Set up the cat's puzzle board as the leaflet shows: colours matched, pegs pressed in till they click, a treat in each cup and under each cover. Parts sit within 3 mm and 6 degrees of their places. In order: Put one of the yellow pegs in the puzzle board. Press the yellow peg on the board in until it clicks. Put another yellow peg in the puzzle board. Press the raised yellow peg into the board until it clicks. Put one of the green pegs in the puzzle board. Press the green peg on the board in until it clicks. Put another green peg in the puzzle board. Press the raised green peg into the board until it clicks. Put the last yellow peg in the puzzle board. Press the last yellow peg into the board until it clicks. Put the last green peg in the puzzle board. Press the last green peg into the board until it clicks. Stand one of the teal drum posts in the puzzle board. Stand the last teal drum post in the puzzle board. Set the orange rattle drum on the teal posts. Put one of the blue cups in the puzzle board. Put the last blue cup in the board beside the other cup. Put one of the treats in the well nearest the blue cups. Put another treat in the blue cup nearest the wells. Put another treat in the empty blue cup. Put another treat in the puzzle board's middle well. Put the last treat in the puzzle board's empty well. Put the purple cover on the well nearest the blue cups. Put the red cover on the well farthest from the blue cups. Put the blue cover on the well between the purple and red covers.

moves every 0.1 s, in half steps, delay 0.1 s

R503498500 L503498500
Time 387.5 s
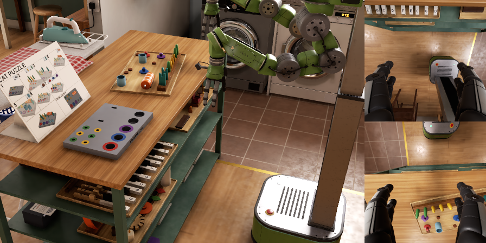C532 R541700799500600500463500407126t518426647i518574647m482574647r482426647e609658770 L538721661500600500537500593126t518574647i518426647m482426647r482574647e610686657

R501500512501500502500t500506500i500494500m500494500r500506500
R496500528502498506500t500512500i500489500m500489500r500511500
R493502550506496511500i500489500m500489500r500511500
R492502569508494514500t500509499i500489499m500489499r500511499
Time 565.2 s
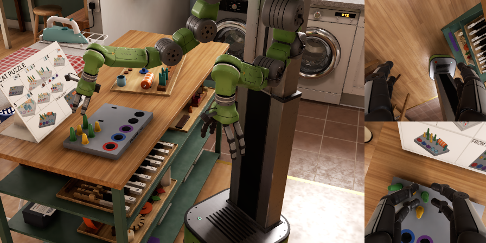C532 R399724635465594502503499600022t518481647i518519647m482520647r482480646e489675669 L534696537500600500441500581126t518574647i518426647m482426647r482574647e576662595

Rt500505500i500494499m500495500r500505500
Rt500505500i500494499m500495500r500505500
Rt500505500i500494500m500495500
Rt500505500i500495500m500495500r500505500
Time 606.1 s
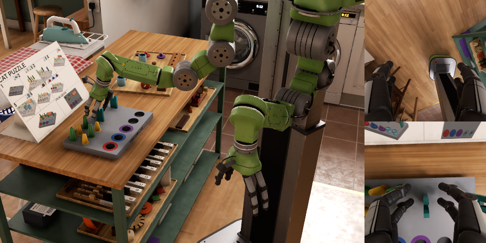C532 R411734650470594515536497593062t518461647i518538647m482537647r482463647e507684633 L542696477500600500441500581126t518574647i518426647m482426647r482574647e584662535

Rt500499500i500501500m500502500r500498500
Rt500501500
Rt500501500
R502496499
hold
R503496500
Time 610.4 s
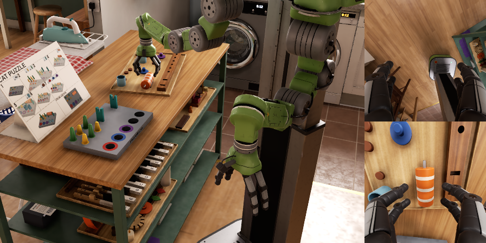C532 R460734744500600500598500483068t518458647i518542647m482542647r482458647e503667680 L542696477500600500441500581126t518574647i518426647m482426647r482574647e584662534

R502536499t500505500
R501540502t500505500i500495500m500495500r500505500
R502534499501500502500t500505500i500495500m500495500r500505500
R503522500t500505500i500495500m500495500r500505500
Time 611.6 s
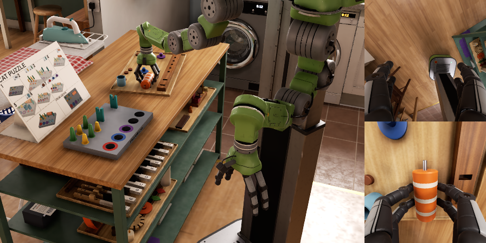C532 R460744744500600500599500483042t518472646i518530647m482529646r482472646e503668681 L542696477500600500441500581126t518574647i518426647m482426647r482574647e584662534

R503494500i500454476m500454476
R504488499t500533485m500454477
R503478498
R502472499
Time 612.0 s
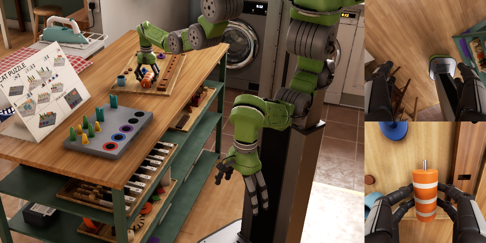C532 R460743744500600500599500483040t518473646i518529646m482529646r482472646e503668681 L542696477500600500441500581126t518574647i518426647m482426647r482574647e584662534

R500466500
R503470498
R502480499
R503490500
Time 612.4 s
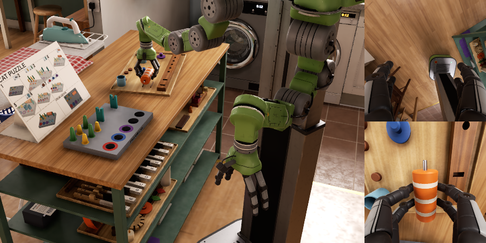C532 R459737744500600500598500483040t518473646i518529646m482529646r482472646e503668680 L542696477500600500441500581126t518574647i518426647m482426647r482574647e584662534

hold
hold
R491482494500502500500
R476464485
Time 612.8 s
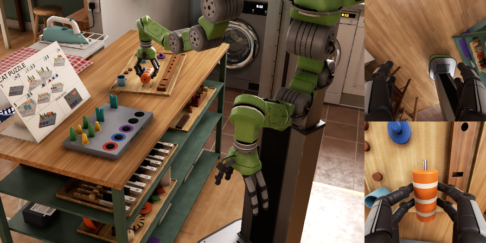C532 R460736744500600500598500483040t518473646i518529646m482529646r482472646e503668680 L542696477500600500441500581126t518574647i518426647m482426647r482574647e584662534

R458456471500502500500
R442458456500504500500
R430460440500506500500
R424462430500506500500
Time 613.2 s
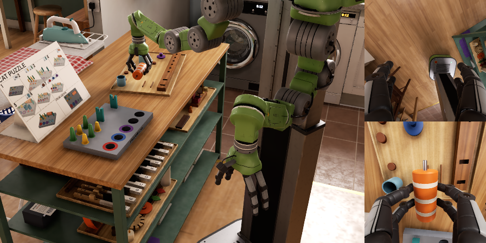C532 R449728737500600501598500480040t518473646i518529646m482529646r482472646e499666678 L542696477500600500441500581126t518574647i518426647m482426647r482574647e584662534

R428466419497506500500
R433470412497506500500
R441472406498506501500
R451474402500506500500
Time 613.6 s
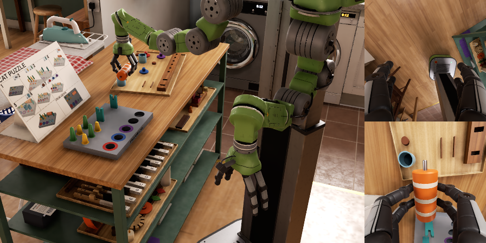C532 R433721720500600500597500476040t518473646i518529646m482529646r482472646e492665670 L542696477500600500441500581126t518574647i518426647m482426647r482574647e584662534

R457474397500506500500
R462478393498506501500
R471482392498506501500
R477484390497506500500
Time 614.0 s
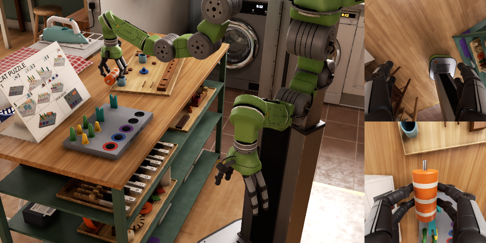C532 R424717698500600501596500471040t518473646i518529646m482529646r482472646e490667660 L542696477500600500441500581126t518574647i518426647m482426647r482574647e584662535

R483490388499508498500
R488496388499508498500
R498508398497506500500
R503518415498504501500
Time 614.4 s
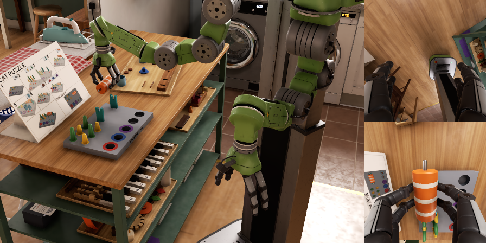C532 R420715674500600501594500466040t518473646i518529646m482529646r482472646e490670649 L542696477500600500441500581126t518574647i518426647m482426647r482574647e584662535

R507530440
R505536461
R504530482497502500500
R502520493
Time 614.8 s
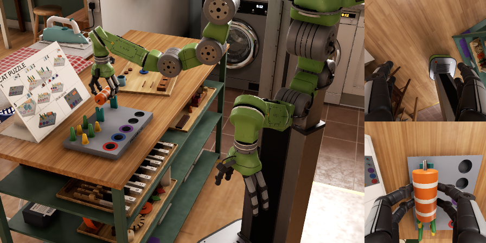C532 R421722663500600500594500465040t518473646i518529646m482529646r482472646e493675642 L542696477500600500441500581126t518574647i518426647m482426647r482574647e584662535

R501508502
R503502500
hold
hold
hold
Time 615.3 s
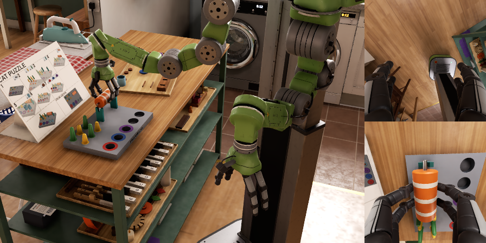C532 R420724662500600500593500464040t518473646i518529646m482529646r482472646e493676642 L542696477500600500441500581126t518574647i518426647m482426647r482574647e584662535

R506506501503498500500
R507514500
R507516500502498499500
R504512499
R503512500
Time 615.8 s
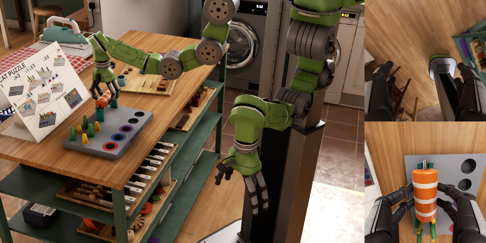C532 R421727662500600501594500465040t518473646i518529646m482529646r482472646e494677642 L542696477500600500441500581126t518574647i518426647m482426647r482574647e584662535

R503514500
R503516500
R503516500501500502500
R503512500
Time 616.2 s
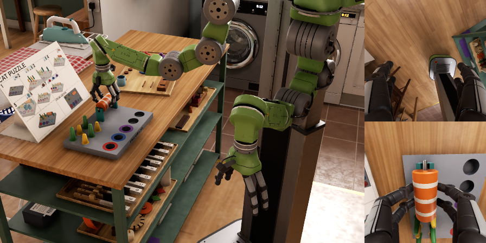C532 R421730662501600501594500465040t518473646i518529646m482529646r482472646e494678642 L542696477500600500441500581126t518574647i518426647m482426647r482574647e584662535

R502508499
hold
hold
hold
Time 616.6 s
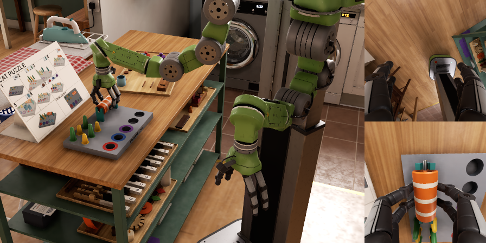C532 R421733662500600501594500465040t518473646i518529646m482529646r482472646e495679641 L542696477500600500441500581126t518574647i518426647m482426647r482574647e584662535

Rt500525490i500464485m500464485r500536485
Rt500509498i500487497m500487497r500513497
Rt500499500i500500501m500500501r500500501
Rt500499500i500501500m500501500r500499500
Rt500499500i500501500m500501500r500499500
Rt500499499i500501499m500501499r500499499
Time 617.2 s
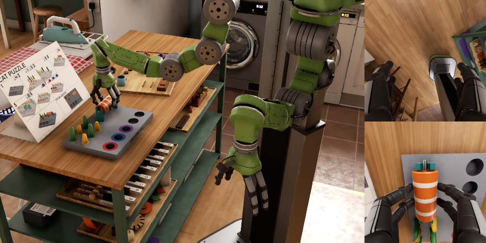C532 R421732662500600501594500465045t518470646i518531647m482531647r482470647e495679641 L542696477500600500441500581126t518574647i518426647m482426647r482574647e584662535

Rt500495500i500505500m500505500r500494500
Rt500488500i500511500m500511500r500488500
Rt500490500i500509500m500509500
Rt500494500m500506500r500494500
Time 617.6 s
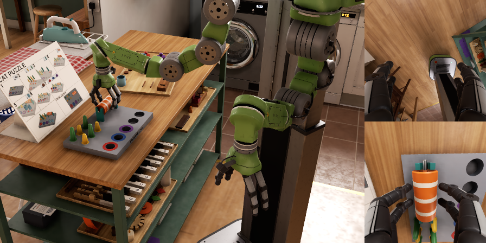C532 R421732662500600501594500465060t518462646i518538647m482538646r482463647e495679641 L542696477500600500441500581126t518574647i518426647m482426647r482574647e584662535

hold
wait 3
R503496500
hold
hold
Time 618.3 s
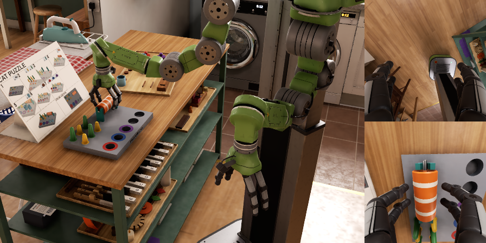C532 R421732662500600501594500465066t518459646i518541646m482541646r482459647e495679641 L542696477500600500441500581126t518574647i518426647m482426647r482574647e584662535

R504496499
R504494499
R503486500
R502476499
R502458499
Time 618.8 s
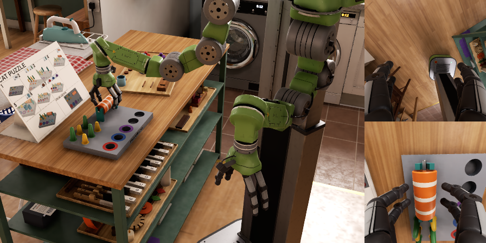C532 R421730662500600501594500465066t518459646i518541646m482541646r482459647e495678641 L542696477500600500441500581126t518574647i518426647m482426647r482574647e584662535

R503448500
R503462500
R503484500
hold
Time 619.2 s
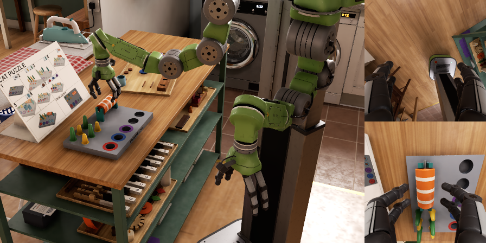C532 R421723662500600501594501465066t518459646i518541646m482541646r482459647e494676642 L542696477500600500441500581126t518574647i518426647m482426647r482574647e584662535

hold
R505490514499496498500t500505500i500495500m500495500r500505500
R509484528499490498500
R515486549499484498500t500505500i500495500m500495500r500505500
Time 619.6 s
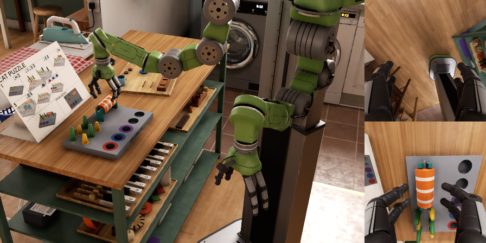C532 R421722663501600501594500466065t518460646i518541646m482541646r482459647e494675642 L542696477500600500441500581126t518574647i518426647m482426647r482574647e584662535

R520496565499480498500t500503500i500495500m500495500r500505500
R525502579500476500500t500511498i500484497m500484497r500516497
R530506583500474500500t500502500i500496500m500496500r500504500
R528508574500476500500t500498501i500502501m500502501r500498501
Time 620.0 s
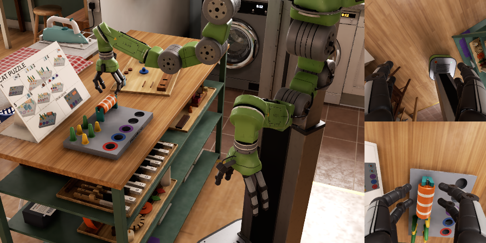C532 R425721676501600500598499480050t518467646i518533646m482533646r482467646e494673647 L542696477500600500441500581126t518574647i518426647m482426647r482574647e585662535

R524506562500478500500r500492501
R522506546500484500500
R517502532500490500500i500502500m500502500r500498500
R510500517500494500500
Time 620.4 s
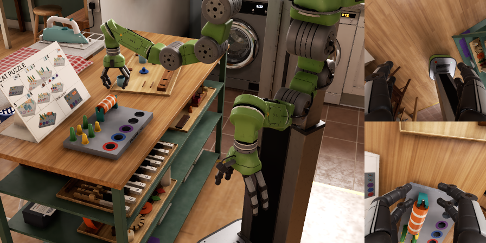C532 R430723691502600500600498496053t518465647i518534647m482534647r482465646e496672654 L542696477500600500441500581126t518574647i518426647m482426647r482574647e584662535

R505498506
hold
hold
B499498500
B494493500
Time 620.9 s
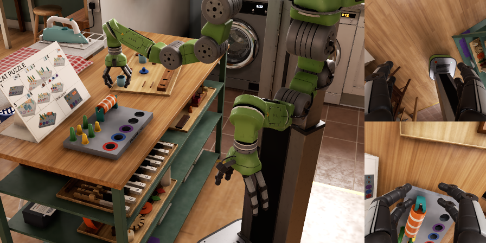C532 R431723692502600500600498498054t518465647i518535647m482535647r482465647e496672654 L542696477500600500441500581126t518574647i518426647m482426647r482574647e584662535

B488485500
B481476500
B476468499
B470461499
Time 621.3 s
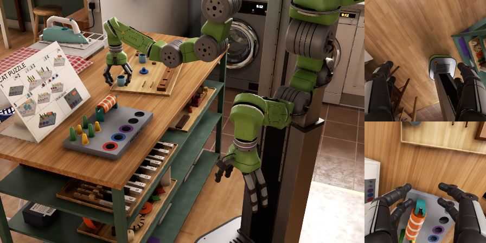C532 R431722698502600500600498498054t518465647i518535647m482535647r482465647e496672661 L542697482500600501441500581126t518574647i518426647m482426647r482574647e585662542

B466455499
B462450499
B460447499
B458446499
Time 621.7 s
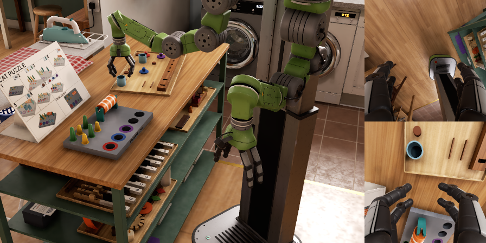C532 R432723723502600500600498498054t518465647i518535647m482535647r482465647e497672685 L543696507500600500442500581126t518574647i518426647m482426647r482574647e585662565

B457445499
B458445499
B459447499
B462451499
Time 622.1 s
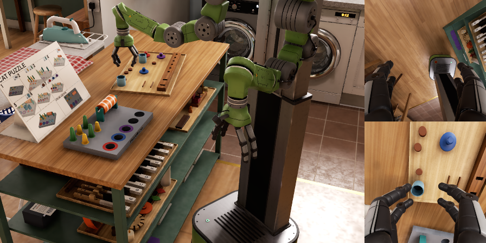C532 R433723753502600500600498497054t518465647i518535647m482535647r482465647e498672714 L543696537500600500442500581126t518574647i518426647m482426647r482574647e586662594

B465455499
B470460499
B475467499
B480474499
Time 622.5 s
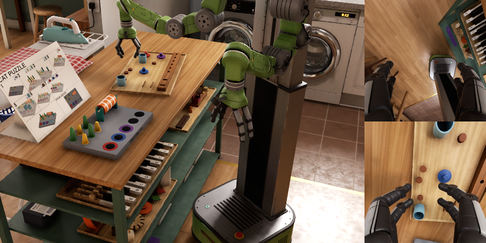C532 R434723778502600499600498497054t518465647i518535647m482535647r482465647e499672739 L544696562500600500442500582126t518574647i518426647m482426647r482574647e587662618

B486483500
B493491500
hold
hold
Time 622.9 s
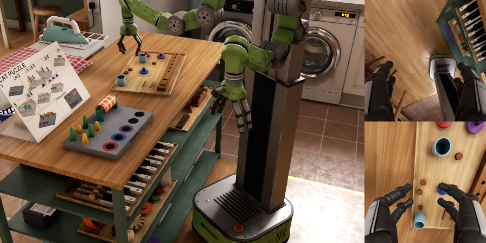C532 R435723789502600499600498497054t518465647i518535647m482535647r482465647e500672749 L544696572500600499442501582126t518574647i518426647m482426647r482574647e587662629

hold
hold
hold
hold
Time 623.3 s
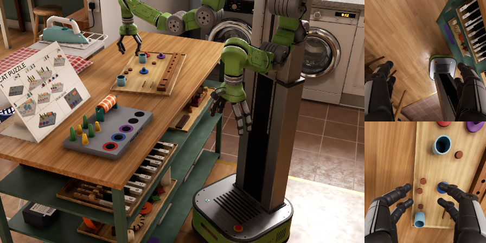C532 R435723787502600500600498497054t518465647i518535647m482535647r482465647e499672749 L544697570500600500442500582126t518574647i518426647m482426647r482574647e587662629

hold
hold
hold
R507494510500496500500
